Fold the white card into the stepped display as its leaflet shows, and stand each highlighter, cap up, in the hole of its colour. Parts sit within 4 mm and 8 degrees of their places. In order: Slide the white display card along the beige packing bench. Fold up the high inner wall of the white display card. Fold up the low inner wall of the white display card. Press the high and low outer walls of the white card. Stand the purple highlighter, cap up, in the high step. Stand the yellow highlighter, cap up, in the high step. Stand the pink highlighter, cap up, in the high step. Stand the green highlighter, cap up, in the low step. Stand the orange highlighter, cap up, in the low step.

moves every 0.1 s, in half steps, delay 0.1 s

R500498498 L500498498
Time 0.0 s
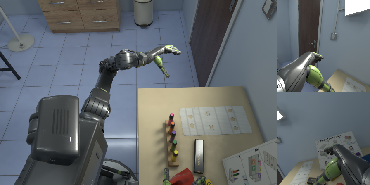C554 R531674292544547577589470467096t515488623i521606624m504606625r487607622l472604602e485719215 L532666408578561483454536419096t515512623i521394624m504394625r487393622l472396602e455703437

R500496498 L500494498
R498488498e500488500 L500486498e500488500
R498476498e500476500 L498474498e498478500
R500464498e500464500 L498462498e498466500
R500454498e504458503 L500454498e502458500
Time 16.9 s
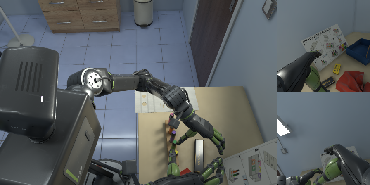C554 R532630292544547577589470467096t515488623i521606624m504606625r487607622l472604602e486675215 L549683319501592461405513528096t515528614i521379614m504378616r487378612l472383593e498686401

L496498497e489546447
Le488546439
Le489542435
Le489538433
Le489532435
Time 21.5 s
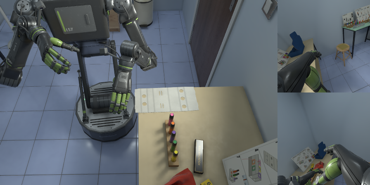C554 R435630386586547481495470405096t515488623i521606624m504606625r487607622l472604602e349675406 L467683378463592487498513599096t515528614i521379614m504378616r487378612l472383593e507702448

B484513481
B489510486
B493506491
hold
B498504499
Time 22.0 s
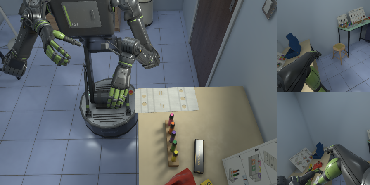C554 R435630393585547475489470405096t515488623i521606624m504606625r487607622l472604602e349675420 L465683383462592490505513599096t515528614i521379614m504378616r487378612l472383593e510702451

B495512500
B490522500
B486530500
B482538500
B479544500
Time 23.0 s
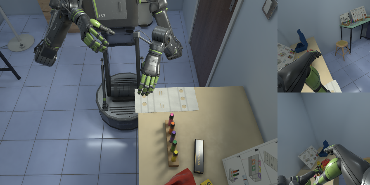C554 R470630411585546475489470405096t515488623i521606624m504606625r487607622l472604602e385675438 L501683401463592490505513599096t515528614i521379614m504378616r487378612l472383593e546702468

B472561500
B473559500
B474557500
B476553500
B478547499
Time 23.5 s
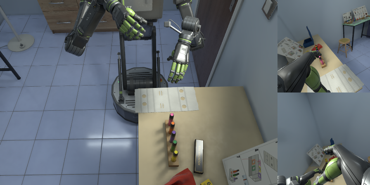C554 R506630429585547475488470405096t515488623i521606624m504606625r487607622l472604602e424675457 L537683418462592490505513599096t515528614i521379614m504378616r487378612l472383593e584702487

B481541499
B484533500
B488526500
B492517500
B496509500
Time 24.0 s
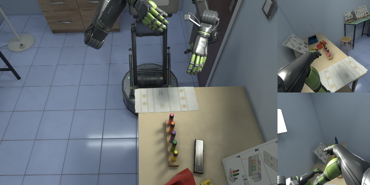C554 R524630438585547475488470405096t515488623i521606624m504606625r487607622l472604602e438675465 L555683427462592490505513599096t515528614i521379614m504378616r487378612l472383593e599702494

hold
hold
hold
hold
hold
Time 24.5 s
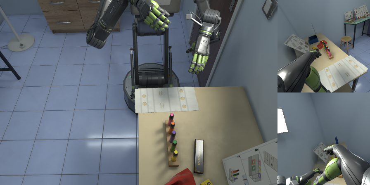C554 R525630438585546475488470405096t515488623i521606624m504606625r487607622l472604602e441675465 L556683428462592490505513599096t515528614i521379614m504378616r487378612l472383593e602702496

hold
hold
hold
hold
E490507
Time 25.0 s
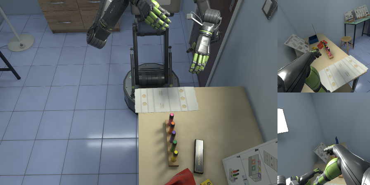C554 R526630438585547475488470405096t515488623i521606624m504606625r487607622l472604602e441675465 L556683428462592490505513599096t515528614i521379614m504378616r487378612l472383593e602702496

E466523
E439541
E423551
E431546
E455530
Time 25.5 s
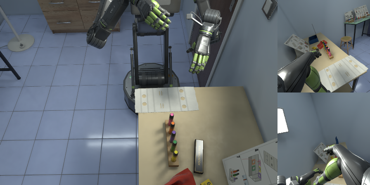C554 R526630439585547475488470405096t515488623i521606624m504606625r487607622l472604602e441675465 L556683428462592490505513599096t515528614i521379614m504378616r487378612l472383593e602702496

hold
hold
hold
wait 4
Lt500498502i501503503m500501501r500503502
Lt501493505i502508506m501506504r500525506l500511507
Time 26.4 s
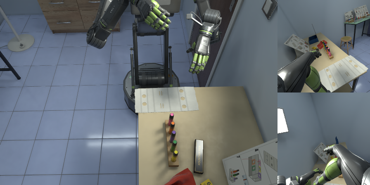C554 R526630438585547475488470405096t515488623i521606624m504606625r487607622l472604602e441675465 L556683428462592490505513599096t515528614i521379614m504378616r487378612l472383593e602702496

Lt501488507i502513508m502511507r501568489l503545513
Lt502487507i502511506m502513508r502575461l506572491
Lt502490505i501509505m501510506r503550451l506562461
Lt499495502i501504502m501506503r501516468l502532456
Lr501502490l502506476
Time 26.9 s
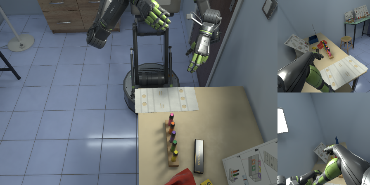C554 R526630438585547475488470405096t515488623i521606624m504606625r487607622l472604602e441675465 L556683428462592490505513599096t517514622i524392623m506391624r489458580l477456588e602702496

Lr501500498
Lr501500498l501500498
hold
Lr500500498l500500498
Lr500500498l500500498
Lr500500498
Ri501500500r500495501
Rm501500500r500472499l501485506 Ll500499499
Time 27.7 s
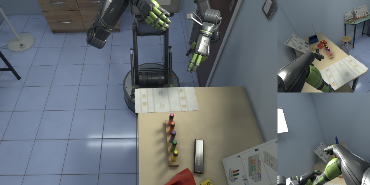C554 R526630439585547475488470405096t515488623i521606624m504606625r487607622l472604602e441675465 L556683428462592490505513599096t515513623i524394624m507394625r490460567l479462561e602702496

Ri502500500m502500500r501440477l505454502
Rr502441452l507437478
Rr505466447l506453454
Rr503492468l504481457
Rr500500492l500500479
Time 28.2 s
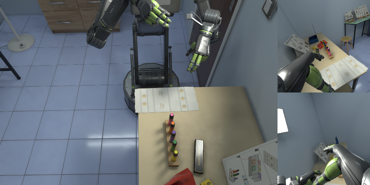C554 R526630439585547475488470405096t515488623i523606624m506606625r490540572l478538573e441675465 L556683428462592490505513599096t515513623i524394624m507394625r490460566l478461560e602702496

Rr500500498l501500496
Rr499500498l501500497
hold
Rl500500498
Rl500500499
hold
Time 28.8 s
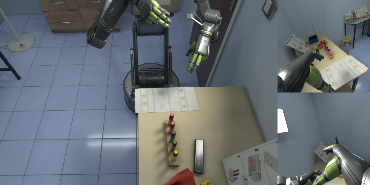C554 R526630438585547475488470405096t515488623i523606624m506606625r490540567l479539559e441675465 L556683428462592490505513599096t515513623i524394624m507394625r490460566l478461560e602702496

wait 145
R498504496502500502500t500501500m500499500 L498502496500502506500t500497501i500503501m500503500
R496510490504500506500i500498501 L498508490501502516500t500494501i500505501m500505500
R493520480506498510500t500502501i501499501m500498500 L497518482505500534500t500494501i500505501m500505500
R491528472507496514500t500503501i500498501 L495526474506496552500t500493502i500504501m500501500
R489534470509496514500t500502501m500498500 L495532472507490568500t500484502i499508501m500506500r500500497l500500498
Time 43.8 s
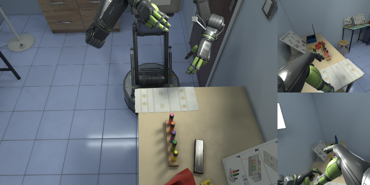C554 R525634435582552477491473404096t515489623i524604625m506605625r490540567l479539559e439675466 L555686425446584493503511599093t515507624i524400625m506398625r490460566l478461560e600704499

R489534470510496512500t500502501m500499500 L497534476509482578500t500495501i500502500m500502500r500500499l501500500e459538564
R489536474510494510500t500501500i500499500m500498500 L501534484511476582500t500489501i500505501m500507501r500500498l501500499e479532577
R489538478510494510500m501500500 L504536494511472582500t500503498i500502499m500505500r500500501l500500501e495526586
R489540482508494508500t500505501i500498500m500497500r500501499 L506540506511470580500e492522596
R491542484506496506500t500502500i500499500m500499500 L507540518511468574500t500503498i500501499m500504499e488516596
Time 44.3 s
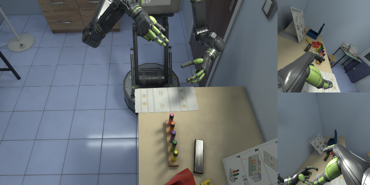C554 R521646427576563488500481402095t515493624i523602625m506603625r490540566l479539559e434676469 L554695420404519479478493597076t515498625i523407626m506406625r490460565l479461559e592715523

R491544484504496504500t500501500m500498500 L511542524511468566500t500498500i500504500m500505500e490508592
R493546482504496504500t499500500i500499500 L511544528514468561500t500492501l500500499e493502584
R495548482504498504500t500499500m500498500 L511544530516468559500t500494500i500505500m500504500l501500500e491498574
R495552480t500501500m500499500 L509542530518468557500i500505500m500505500e487496568
R495556478502500502500t500505501i500498501m500498500 L509542530520466557500t499498500i500505500m500505500e486494559
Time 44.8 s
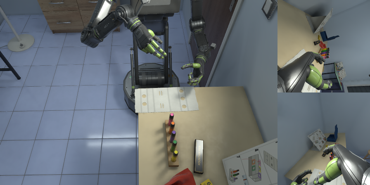C554 R519660421574566492503485401091t515494624i523600625m506600625r490541566l479539559e430682475 L558705426419469450463461584064t516492624i523413625m506413625r490460566l479461559e589715546

R495560474504500504500t500502500i501498500m500497500 L509540530522466557500t499496500i500505500m500505500e484492553
R497568470504502506500t500505501i500497500m500497500 L507540530524466555500t500496500i500505500m500505500e476494547
R499574468502504508500t500500499 L505536528524466553500i500505500m500505500e466494541
R501580466504502510500t500505500i500499500m500497500 L505536528524468549500t500496500i500505500m500505500
R501588466504502512500t500497499i500501500m500499500 L505534528524474543500t500496500i500505500m500505500
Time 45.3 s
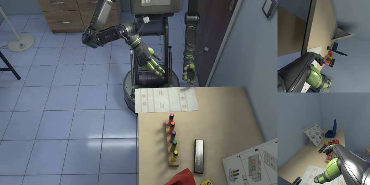C554 R518678414570571493502488401083t515499625i523597626m506597625r490541566l479539559e430686479 L561715432457452423467429563053t515488624i523420625m506420625r490460566l479461559e584714556

R503596468503502514500t500498500i501500500 L507534528525480535500t500496500i500505500m500505500
R505600470503502514500 L507536528527486527500t500496500i500505500m500505500
R505600478503500514500i500499500 L505534528529490521500t500496500i500505500m500505500
R503594486504500512500 L503534528531490517500t500496500
R500580492 L503534528534488513500t500496500
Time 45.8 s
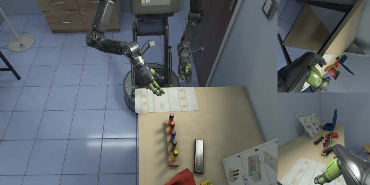C554 R519706406561579496503493400084t515497625i524596626m506596625r490541566l479539559e434692481 L564725438483466407482409537040t515482624i523427625m506427625r490460566l479461559e591711560

R502560498502500502500e504512510 L501532528534486509500i500502500m500502500
R500534500500500502500 L501530526532486503500t500491499i500505499m500505499r500500498l500500499
R498516500 L501528522528484497500t500497500i500501500m500501500r499500500l499500500
L499518516522486497500t499500500i500499500m500498500
R500500502 L500510512516490497500t500503500r500500501l500500501
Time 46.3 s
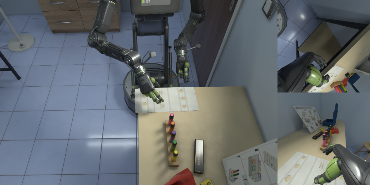C554 R519718405559581497503494400084t515497625i524596626m506596625r490541566l479539559e436695484 L564736445498496400484401504030t515476624i523430625m506430625r490460565l478461559e592711559

L500504506t500502500
L500500502502498498500
hold
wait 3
R500496502
hold
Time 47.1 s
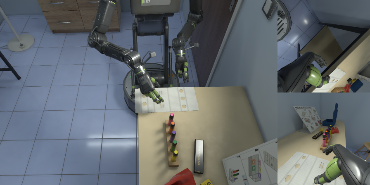C554 R519718405559581497503494400084t515497625i524596626m506596625r490541566l479539559e436695484 L565737446501500400482402500034t515478624i523429625m506428625r490460566l479461560e591712559

R500496502
hold
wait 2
R498508500t500502500m500498500
R496522498t500510501i500496500m500495500r500500498l500501499
R494536496t500504500m500496500r500500501l500500501
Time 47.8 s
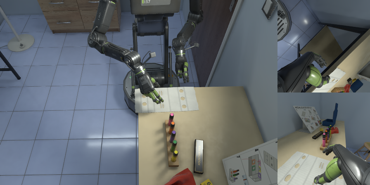C554 R518719405559581497503494400083t515498625i524596626m506595625r490541566l479539559e436695484 L565737446501500400482402500034t515478624i523429625m506428625r490460566l479461560e591712559

R492546496500502498500t500506500m500496500r500500499l501500500
R490550496t500499499i500498500m500499500r500500501l500500501
R492546496500502500500t500505500i500496500m500495500r500500499l500500499
R496536498t500498500i500499500m500501500r500500501l500500501
R498526500t500498500m500501500
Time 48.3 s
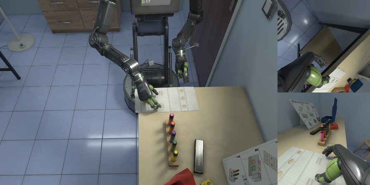C554 R516732403559581496502494400069t515505625i524590626m506589625r490540565l478539559e437698487 L564737446501500400482402500034t515478624i523429625m506428625r490460566l479461560e591712559

R500516500l501500501
R500510500
R500506502
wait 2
R500508502
R502510502t498499500
R502514502
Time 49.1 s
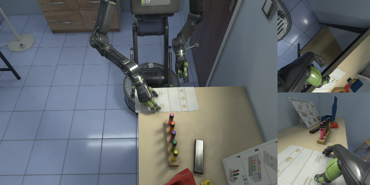C554 R516735403559580496502493400074t516502625i524591626m507591625r490540566l479539560e438698487 L564737446500500400482402500034t515478624i523429625m506428625r490460566l479461560e591712559

R502516504
R502518506m499502501
R502518510t497500499
R501518516t496500499
R501520522
R499520526502502502500t495497499
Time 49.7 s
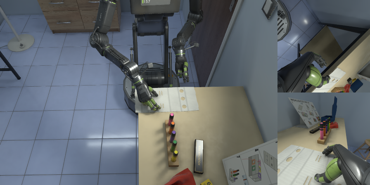C554 R516735404560580496502493400072t517505624i524591626m507594625r490540566l479539560e437699488 L564737446500500400482402500034t515478624i523429625m506428625r490460566l479461560e591712559

R499520528t494494500m498496500
R497520528502502502500
R497520526t493494500m498495500
R497522524t492494499m498495500
R497522520t491494499
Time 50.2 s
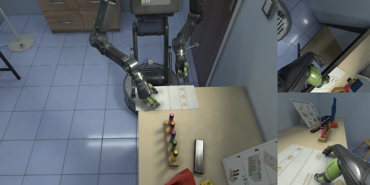C554 R516735410560580494501492400073t518504625i524591626m507593625r490540566l479539560e436701493 L565737446501500400482402500034t515478624i523429625m506428625r490460566l479461560e591712559

R497522514
R498522510t490496499m498496501
Rt490497499
Rt489498499
Rt489499499
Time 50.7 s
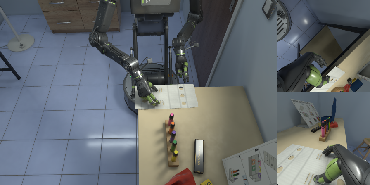C554 R516735411560580495501493400077t517499624i524591626m507591625r490540566l479539560e435702494 L565737446501500400482402500034t515478624i523429625m506428625r490460566l479461560e591712559

R498522506t496505500i500499500m499498500r500500499l500500499
R498522508t498510501i500497500m500496500r500500497l500500498
R498522510t498512501i500496500m500495500l500500497
R498522512m499495500r500500497l501500497
R500520512502502502500t497508500i500499500r500500497
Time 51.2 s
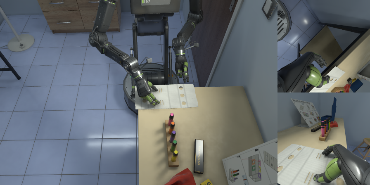C554 R515735412560580495501493400072t519502625i524588626m508592625r490540564l479539558e435702494 L564737446500500400482402500034t515478624i523429625m506428625r490460566l479461560e591712559

R502520512t496505500i500501500m498497500r500500497l501501498
R502520512t496502500i500502500r500500497l500500498
R501520514t496499500m498497500r500501498l500501499
R501520514i500502500r500501500
R502522512t496496500r500500502l500500501
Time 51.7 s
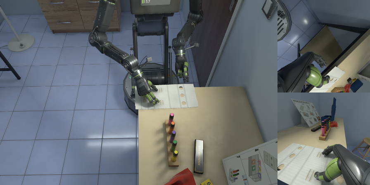C554 R515735414560580494501493400067t520509625i524589626m508594625r490541560l479540555e434702496 L564737446500500400482402500034t515478624i523429625m506428625r490460566l479461560e591712559

R502522512m498497501l500500502
Rt495494500r500500502
Ri500501500r500500502l500500502
hold
hold
Rr500500501 L500502492t500497500i500501500m500501500
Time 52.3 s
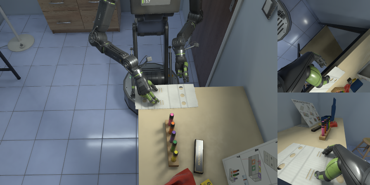C554 R515735415560580494500492400067t520511625i524591626m508595625r490541563l478540557e434703497 L564737446501500400482402500034t515478624i523429625m506428625r490460566l479461560e591712559

Rt495492499l501499501 L499506482t501490498i500504499m500504499r500500498l500500498
L499506472500498502500t500495500i500504500m500505500r500500501l500501500
Rr500500501 L499506464t500497500i500504500r500500501
L499504462t499500501i500503501m500504501l500500501
L499502464502500500500t500498500i500504500m500504500
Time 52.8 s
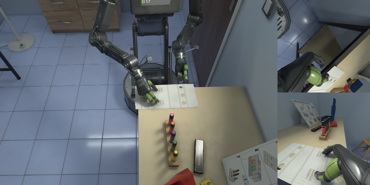C554 R515735415560580494500492400067t520510624i524591626m508595625r490540565l479539559e434703497 L564738440501499400483401500024t515471624i523433625m506433625r490460566l478461559e589714554

Rt495493500 L501500472t500497500i500504500m500505500
L501498480t500495499i500503499m500503499r500500499l501500499
L502500490t501486496i499507498m500506497r500500497l501500497
Lt500498500i500501500m500502500r499500500l501500500
Lt501494498i500504499m500504499r500500499l500500499
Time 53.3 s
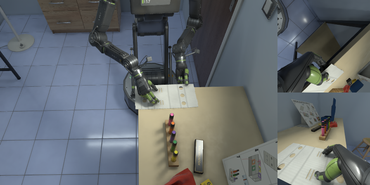C554 R515735414560580494500492400067t520510624i524591626m508595625r490540565l479539559e434703497 L564738434502500400483401499011t515465623i523439624m506439624r490460565l479461559e588715547

L500500500t501490497i500505499m500505499r500500497l500500498
Lt502480492i499511497m499510496r500500497
Lt502478490i498510496m499510495r500500497l501499497
Lt502478490i498510496m499509496r500500497l501499498
Li498510496l501499498
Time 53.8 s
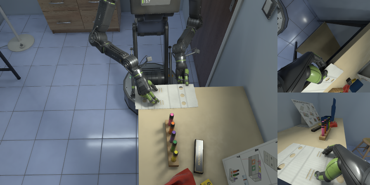C554 R515735415560580494500492400067t520510625i524591626m508595625r490540565l479539559e434703497 L564738434501500400483401500000t516459622i523445623m506448621r490460562l479461556e588715547

Lm500506498r500500497l500500498
Lt502478490i498511496m500507497l500500498
Li498512496r500499498l500500498
Lt502477489r500499498l500499498
L502502500500500498500m500507497
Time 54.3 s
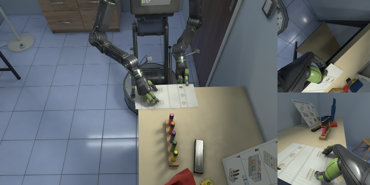C554 R515735415560580494500492400067t520510625i524591626m508595625r490540565l479539559e434703497 L564738434501500400483401500000t516459622i522446624m506449622r490460558l479460552e588715547

L502502500500500492500
L502500500501500484500r499499499l500499499
L502498500501500472500e509500482
L502496500500500460500e511502474
L500492500500500448500t501484493i499509496m499503498r500498499
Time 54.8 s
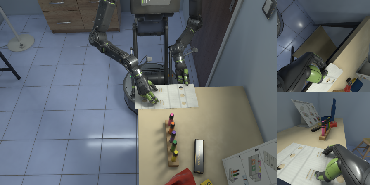C554 R515735415560580494500492400067t520510625i524591626m508595625r490540565l479539559e434703497 L564738434501500400467406499000t516459622i522446625m506449622r490458556l478458551e588715546

L498490500500500440500e495504470
R502520508 L498486500500500438500t500481492i498511495m500504498e508500460
L498484500498500438500t500478490i498514494m500504498e499502466
R502522508 L494482500498500438500t500476489i498515493m500504498e489504476
L492482500500500438500t499475488i498517493m499505498e487504477
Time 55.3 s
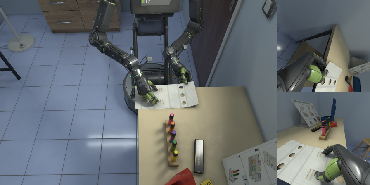C554 R515735414560580494500492400068t520510625i524591626m508594625r490540565l479539559e434703497 L563735434502500400422438499000t518459622i523444625m506451622r490457555l478458550e588716537

L490480500500500438500e487502475
L486480499500500436500e489500476
L484478499498500438500e491500476
L482478499498500438500e493500478
L478478499500500438500e495500478
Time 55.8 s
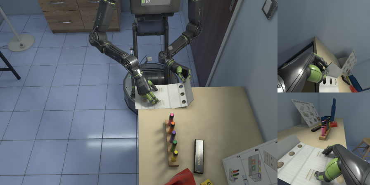C554 R515735414560580494500492400068t520510625i524591626m508594625r490540565l479539559e434703497 L560729434502500400400493498000t519459623i527446625m505450622r490457555l478458550e585717531

L474478499500500438500e497500478
L472478501500500438500t497476488m500508496e501498480
L472482501500502438500
L474486499498502438500
L476488499498500438500
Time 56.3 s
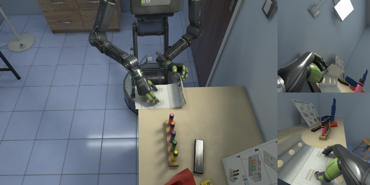C554 R515735414560580494500492400068t520510625i524591626m508594625r490540565l479539559e434703497 L553724434502501400414550499000t518459623i527446625m505449623r490457555l478458550e585716526

L476488501500500438500t497479490i494513494m501507497
L474492501500500438500t496484493i494511495m501504499
L474494501500502438500t497481491i494513494m500505498
L476496501500502438500t497483493i496512495m499503499
L476498501498500438500t498482492
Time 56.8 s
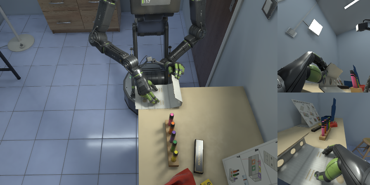C554 R515735414560580494500492400068t520510625i524591626m508594625r490540565l479539559e434703497 L546721433502501400457590500000t517459623i523445625m506449623r490457555l478458550e589715523

L476500501498500438500t498484494
L478502501500500438500t498481492i498514494m500505498
L478502501500500438500t499478490i498516493m500506497e538488491
L480504501500502438500t499475487i497517492m500507496
L480504501500502438500
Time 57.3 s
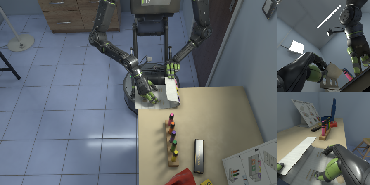C554 R515735414560580494500492400068t520510625i524591626m508594625r490540565l479539559e434703497 L539722433502500400515599500000t517459623i524445625m506450623r490457555l478458550e597713521

L482506501500500438500m500506497
L482508501500500438500t499476488
L482510501502500438500e536484499
L484510501502500438500
L486508501500500438500
